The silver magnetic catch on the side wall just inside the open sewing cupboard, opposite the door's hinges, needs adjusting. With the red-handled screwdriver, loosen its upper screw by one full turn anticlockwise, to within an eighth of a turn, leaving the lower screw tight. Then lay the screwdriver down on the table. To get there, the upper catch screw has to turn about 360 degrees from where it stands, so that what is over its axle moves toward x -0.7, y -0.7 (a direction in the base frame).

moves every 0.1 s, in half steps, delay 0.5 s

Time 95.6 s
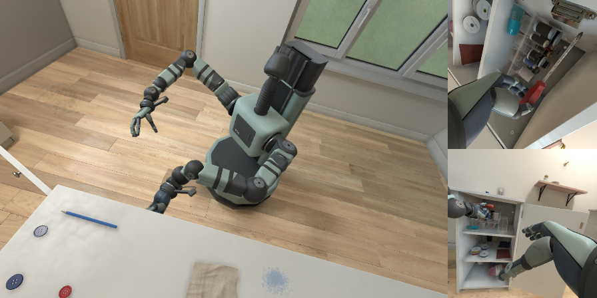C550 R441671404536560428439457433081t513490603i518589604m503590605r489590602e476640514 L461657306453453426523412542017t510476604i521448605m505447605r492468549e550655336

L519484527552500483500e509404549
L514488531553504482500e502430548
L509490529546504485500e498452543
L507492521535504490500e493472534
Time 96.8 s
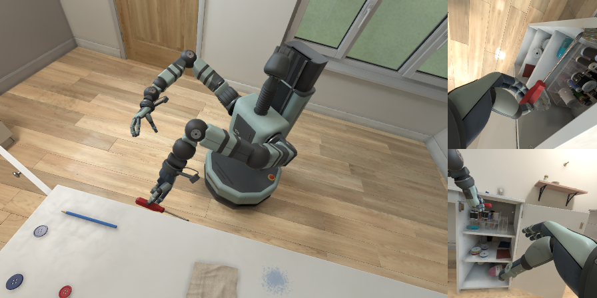C550 R441671404536560428439457433081t513490603i518589604m503590605r489590602e476640514 L465655319445521419502404474017t510476604i521448605m505447605r492468549e548628353

R503478501e499480498 L503478501e498482501
R503466501e499468498 L502468499e497470499
R503458501e498460496 L502460499e498462501
R502450499e498454496 L502450499e497456503
R502442499e501450497 L503442501e495452509
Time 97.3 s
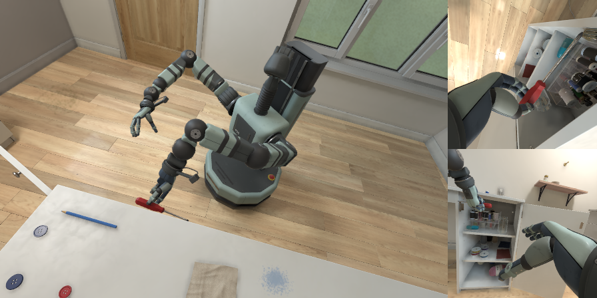C550 R441670404536560428439457433081t513490603i518589604m503590605r489590602e476640514 L465655319445521419502404474017t510476604i521448605m505447605r492468549e548628353

R502446499e499452498 L503446501e496454506
R503450501e499454498 L503452501e497456503
R503454501e499456498 L502456499e498458501
R502452499e498456496 L504454498e498458501
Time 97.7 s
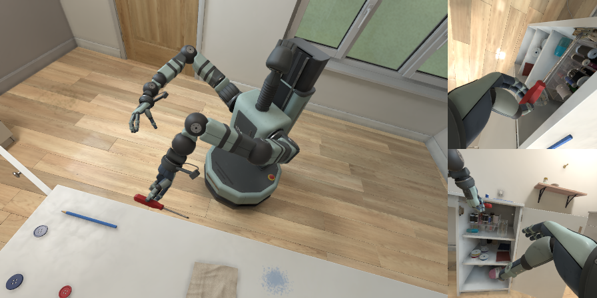C550 R441662404536560428439457433081t513490603i518589604m503590605r489590602e476632514 L464647319445521419502404474017t510476604i521448605m505447605r492468549e548620353

R502456499e498458496 L504456498e498458501
R502456499e498458496 L504456498e498460501
R503458501e498458496 L503458501e498460501
R503456501e498458496 L503456501e496460502
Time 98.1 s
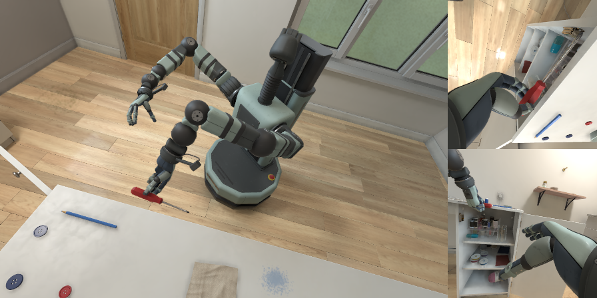C550 R441652405536560428439457433081t513490603i518589604m503590605r489590602e476622514 L464636319445521419502404474017t510476604i521448605m505447605r492468549e547610354

R503458501e498458496 L503458501e497460499
R502456499e498458496 L503456501e497458499
R502452499e498456496 L504454498e498456501
R502452499e498456496 L504454498e498458501
